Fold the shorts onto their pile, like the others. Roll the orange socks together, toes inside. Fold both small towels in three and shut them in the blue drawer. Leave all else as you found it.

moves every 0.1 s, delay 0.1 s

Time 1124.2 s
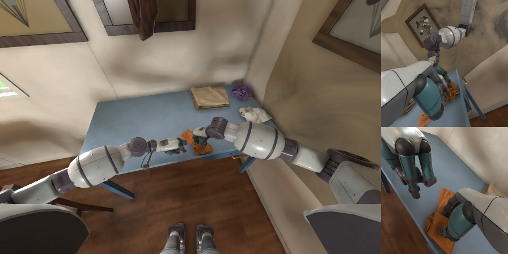C552 R516672355508599488442514580029t521533653i530582655m506583654e631606291 L491664340556581518423559476000t530446600i526441653m508445593e356610257 E500552

R500501500511500508500t500495500i500505500m500505500
R500501500510500508500t501499500i500501500m500501500
R500501500510500507500t501496500i500504500m500504500
R501500500510500507500i500501500m500501500
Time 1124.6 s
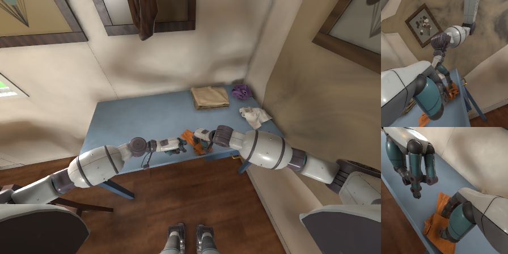C552 R515672355497600503441496580036t521530653i530586655m506586654e636608282 L491664340556581518423559476000t530446600i526441653m508445593e356610257 E500552

R501499499509500506500t501494500i500505500m500505500
R500499499507500505500t500497500i500501500m500501500
R500495500505500504500t500494500i500504500m500504500
R500491500503500503500t500496500i500502500m500502500
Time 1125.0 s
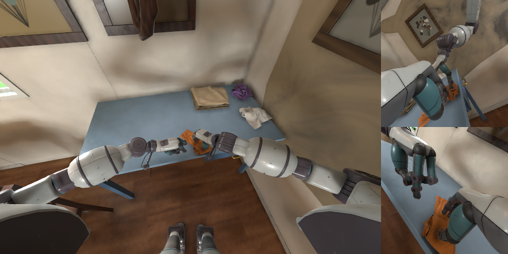C552 R515671355488598515442481579044t522525653i530589655m506589654e639610275 L491664341556581518423559476000t530446600i526441653m508445593e356610257 E500552

R501487500503500502500t500493500i500505500m500505500
R501488498503501502500t500499500i500502500m500502500
R503492496504501503500t500498500i500504500m500505500
R504497494507500505500t500501500i500502500m500502500
